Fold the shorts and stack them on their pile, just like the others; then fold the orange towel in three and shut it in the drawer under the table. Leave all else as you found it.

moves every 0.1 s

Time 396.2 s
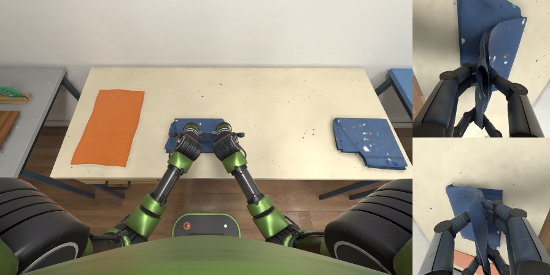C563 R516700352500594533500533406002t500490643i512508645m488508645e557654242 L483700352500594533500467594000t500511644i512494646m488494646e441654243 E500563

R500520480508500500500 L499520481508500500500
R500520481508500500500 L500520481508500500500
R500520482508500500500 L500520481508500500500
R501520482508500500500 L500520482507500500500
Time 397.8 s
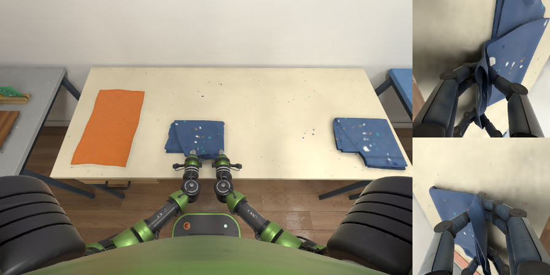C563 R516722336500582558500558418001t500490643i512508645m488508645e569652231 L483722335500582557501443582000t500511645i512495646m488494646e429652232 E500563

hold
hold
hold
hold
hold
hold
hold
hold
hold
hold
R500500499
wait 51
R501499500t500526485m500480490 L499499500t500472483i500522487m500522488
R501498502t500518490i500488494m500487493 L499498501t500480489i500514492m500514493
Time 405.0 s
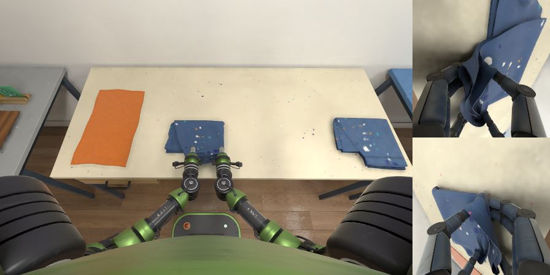C563 R516721337500582558500558418028t500477646i512522647m488522647e568652231 L483721337500582557500443582028t500523645i512478647m488478647e430652232 E500563

R500500492 L500500491t500492497i500506498m500506498
R500501488 L500500488i500506498m500506498
R500501484 L500501484t500496499i500504499m500504499
R500501481 L500501481t500500501i500501500m500501500
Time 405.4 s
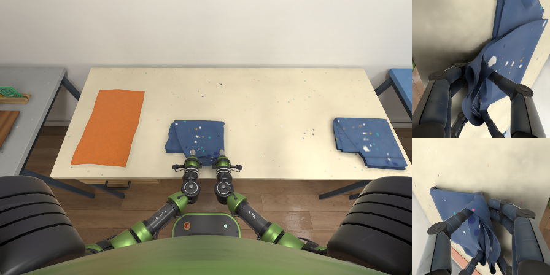C563 R516721333500582558500558418027t500477646i512521647m488522647e571651230 L483721333500582557500443582016t500516643i512483645m488483645e427652231 E500563

R499501480 L500501479t500502502i500499501m500499501
R500500479 L500500479
R500500478 L500500478
R500499478 L500499478
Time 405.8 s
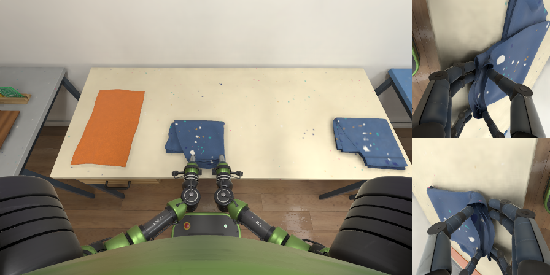C563 R516721327500582558500558418027t500477646i512521647m488522647e575650229 L483721326500582557500443582019t500518645i512482646m488482646e423650230 E500563

R500499479 L500499479
R500497481 L499498481
R500494484 L499494483t500504501i500497501m500497501
R500490486 L500490486
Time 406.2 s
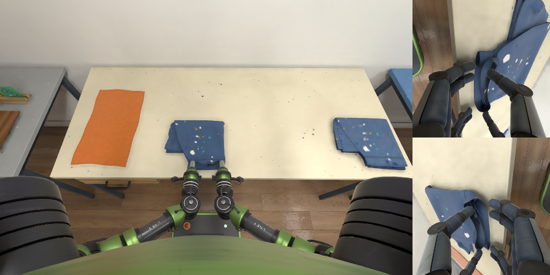C563 R516720321500582558500558418027t500477646i512521647m488522647e580649230 L483721321500582557500443582020t500519645i512482646m488482646e418649231 E500563

R500487489 L500487489
R499485491 L500486492
R500487494 L500487494i500499500
R500490496 L500489496
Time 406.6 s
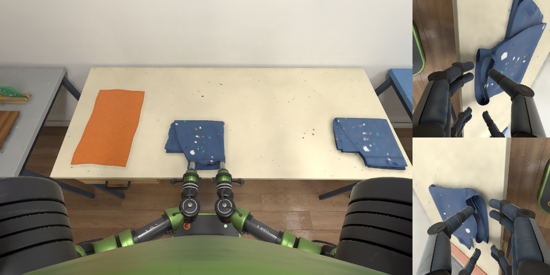C563 R516716318500582558500558418027t500477646i512521647m488522647e584648230 L483716317500582557500443582026t500522646i512479647m488479647e414648231 E500563

R500494498 L500493498
hold
hold
R500499500
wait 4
L500501500
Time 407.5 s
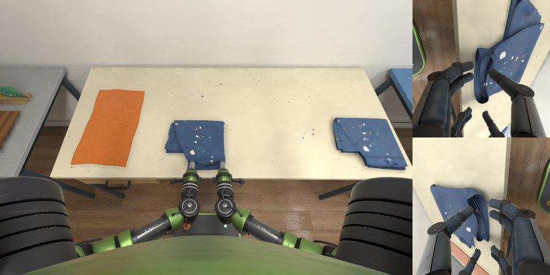C563 R516715317500582558500558418027t500477646i512521647m488522647e585647230 L483715317500582557500443582026t500522646i512479647m488479647e414648230 E500563

hold
hold
hold
R500495501499500500500t500496500i500504500m500504500 L499495501499500500500t500503500i500497500m500497500
R500490502498500500500t500488500i500512500m500512500 L499490503498500500500t500512500i500489500m500488500
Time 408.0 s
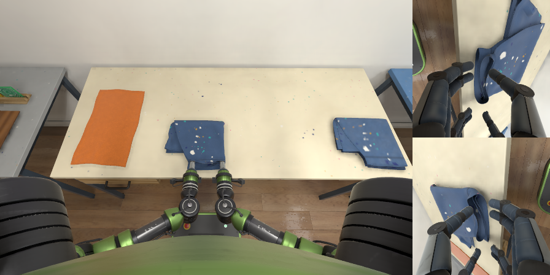C563 R516714317500582557500557418028t500477646i512522647m488522647e585647229 L483715317500582557500443582027t500522646i512478647m488479647e414648230 E500563

R500483505496500500500t500484500i500516500m500515500 L498482506496500500500t500516500i500484500m500484500
R500478507494500500500t500488500 L497477508495500500500
R499475512493500500500 L496475512493500500500
R499475515491500500500 L495475516492500500500
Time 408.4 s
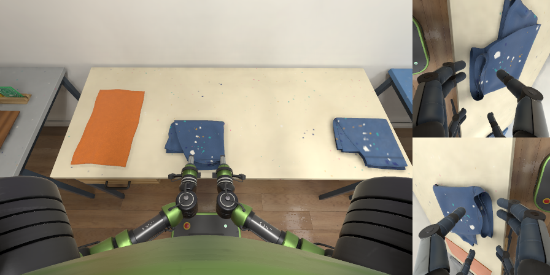C563 R516708320500585552500552415057t500462646i512537647m488536647e583647227 L482708320500585552500448585056t500537646i512464647m488464647e415647227 E500563

R499481519491500500500 L494480520491500500500
R499487522490500500500 L493486523490499499500
R499492526491500500500m500501500 L492492527490499499500
R499493530491500500500 L492494530491499499500
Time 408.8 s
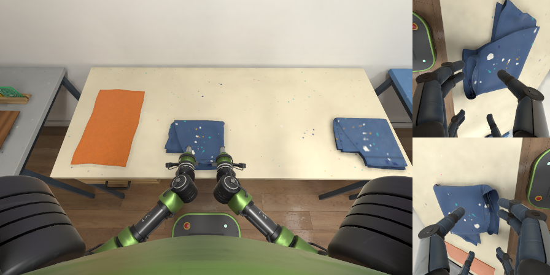C563 R516703327500591542500542409059t500462646i512537647m488537647e575649226 L480703327500591542499458591058t500538646i512463647m488463647e422649225 E500563

R499495533490500500500 L491495533491499500500
R499496535490500500500 L491496535491498500500
R499496537490500500500 L490496537490498500500
R499496538491500500500 L490496538490498499500
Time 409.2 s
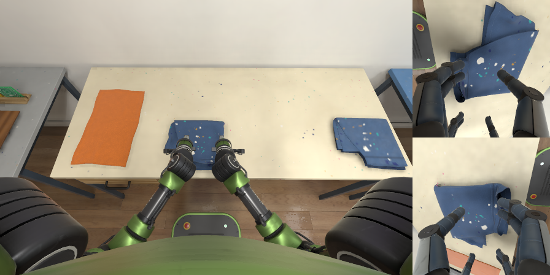C563 R515702338500595531500531405059t500462646i512537647m488537647e564653233 L477702338500595531498469595058t500538646i512463647m488463647e433652230 E500563

R499497539491500500500 L490497538490498499500
R499497539491500500500 L490497538491497500500
R499498538490500500500 L491498537491497500500
R498498537490500500500 L491498537491498500500
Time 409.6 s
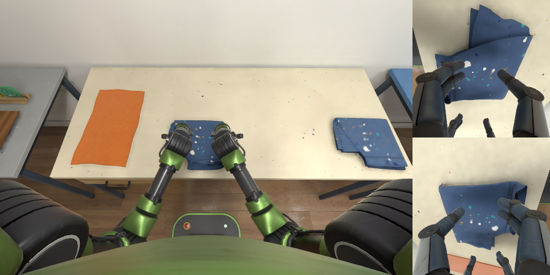C563 R515701351500598520500520402059t500462646i512537647m488537647e555654246 L473701351500598520494480598058t500538646i512463647m488463647e442654243 E500563

R498499536491500500500 L492499536491498500500
R498501535491500500500 L492501534491498500500
R499504534491500500500 L492504534491498500500
R499507533491500500500 L493507533491499499500
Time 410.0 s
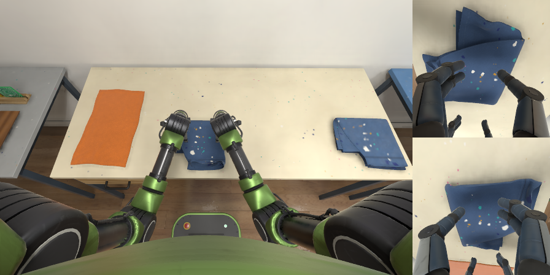C563 R514702363500600509500509400059t500462646i512537647m488537647e548653261 L471702363500600509492491599058t500538646i512463647m488463647e447654258 E500563

R499510533491500500500 L493510533491499499500
R499513533491500500500 L493513533491499499500
R499515533492500500500 L493515533492499500500
R499517532492500500500 L493517533492499500500
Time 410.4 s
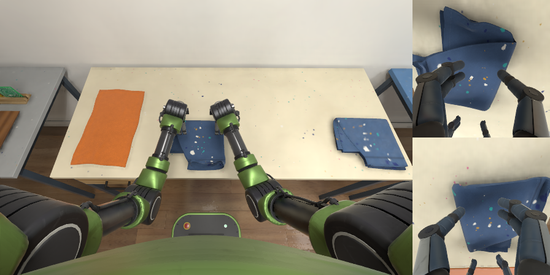C563 R514706374500600498500498400059t500462646i512537647m488537647e543649276 L468706374501600498491502600058t500538646i512463647m488463647e450650273 E500563

R499516529493501500500 L494517529493499500500
R499515524494501501500 L495515525494499500500
R500512519495500501500 L497512519495499500500
R500509513497500500500 L497508514496499500500
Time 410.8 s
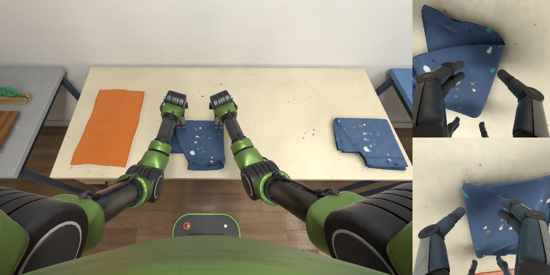C563 R513712383500599490500490401059t500462646i512537647m488537647e540643289 L467712383501599490490510599058t500538646i512463647m488463647e451645286 E500563

R500504507498500500500
hold
hold
hold
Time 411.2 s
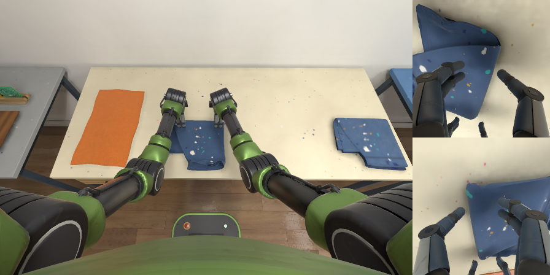C563 R513713385500599488500488401059t500462646i512537647m488537647e539641292 L466713385501599488489512599058t500538646i512463647m488463647e452643290 E500563

hold
hold
R500502499 L501502500
R500504500 L501504500
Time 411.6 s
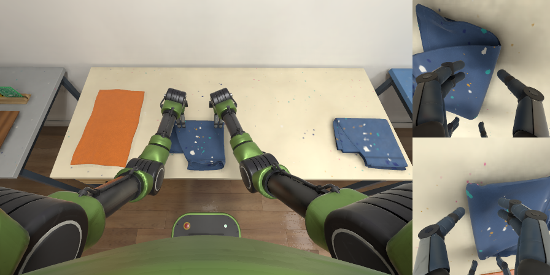C563 R513714385500599488500488401059t500462646i512537647m488537647e539641292 L466714385501599488489512599058t500538646i512463647m488463647e452643290 E500563

R500507500 L500507500
R500509500 L500509500
R501512499 L500512500
R500514499 L500515500
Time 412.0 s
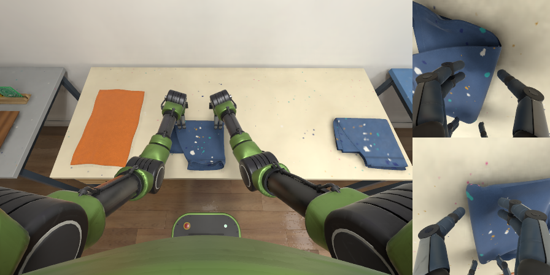C563 R513717385500599488500488401059t500462646i512537647m488537647e539641293 L466717385501599488489513599058t500538646i512463647m488463647e452643291 E500563

R500516499 L500516500
R500516500 L500516500
R500515500 L500515499
R501513500 L500513499
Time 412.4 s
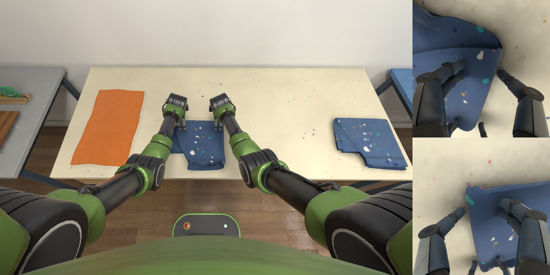C563 R513723385500599488500488401059t500462646i512537647m488537647e538639295 L466723385501599488489513599058t500538646i512463647m488463647e452642293 E500563

R500510500 L500510499
R500507500 L500507500
Lm500499500
hold
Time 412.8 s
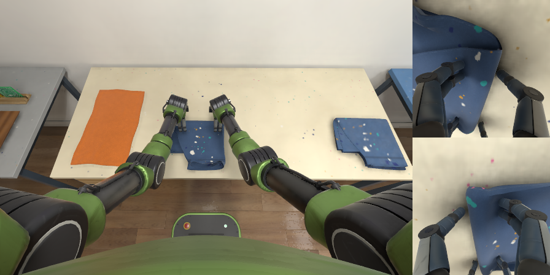C563 R513725386500599488500488401059t500462646i512538647m488538647e538638298 L466725386501599488489512599058t500537646i512462647m488462647e452641294 E500563

Rt500499500 Lt500502500
hold
Lt500503500
hold
R501502497499500500500t500505500i500495500m500495500 L501502497499500500500t500496500i500505500m500505500
R500502495497500500500 L501503496497500499500t500495500
R500502494495500500500i500495500m500495500 L501503494495500499500i500505500m500505500
